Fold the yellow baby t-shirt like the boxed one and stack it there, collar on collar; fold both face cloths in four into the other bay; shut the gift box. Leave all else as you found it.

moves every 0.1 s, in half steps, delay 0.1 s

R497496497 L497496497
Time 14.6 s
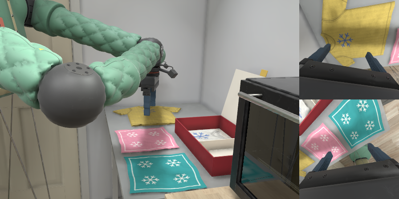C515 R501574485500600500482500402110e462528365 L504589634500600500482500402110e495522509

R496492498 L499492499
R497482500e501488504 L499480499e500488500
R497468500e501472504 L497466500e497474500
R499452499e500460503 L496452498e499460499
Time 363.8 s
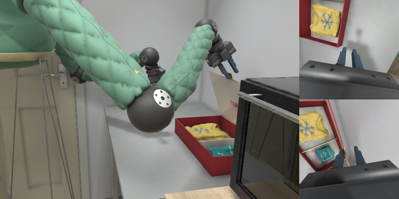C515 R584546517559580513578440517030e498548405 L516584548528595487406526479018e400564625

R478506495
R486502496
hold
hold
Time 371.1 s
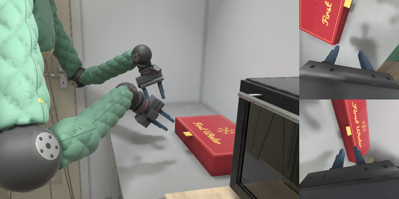C515 R520589488572564528563424514030e446552352 L509580539532595500411530465060e401568616

R482474471501494524500 L490494494500494500500
R485474474502496522500 L492494494501496498500
R488476476500496520500 L492494494503496499500
R490480478499496517500 L493494497
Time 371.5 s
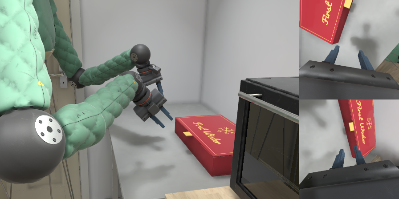C515 R517584482559575530574435516030e451543344 L508580537532595503413531462060e401569615

R491484481500496515500 L493494497500498500500
R493486486502498512500 L494496498
R494488489501498509500 L494498498500498500500
R495492496 L496498500
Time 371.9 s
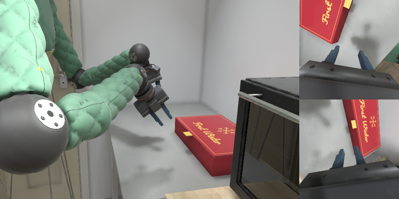C515 R516582478551580532580442517030e454536340 L507579536532595503413531461060e401570614

hold
R497498501
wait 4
R497498503
hold
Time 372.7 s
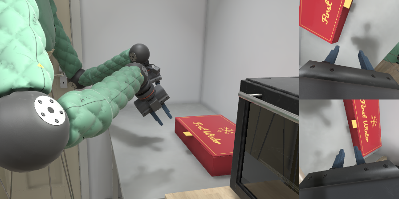C515 R516582478551580532580442517030e454536340 L507579536532595503413531461060e401570614

hold
hold
hold
hold
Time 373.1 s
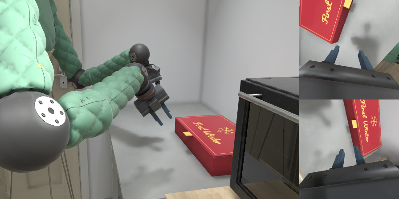C515 R516582478551580532580442517030e454536340 L507579536532595503413531461060e401570614

hold
hold
hold
hold
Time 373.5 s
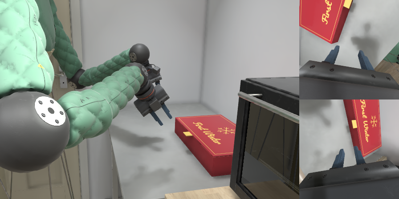C515 R516582478551580532580442517030e454536340 L507579536532595503413531461060e401570614

done
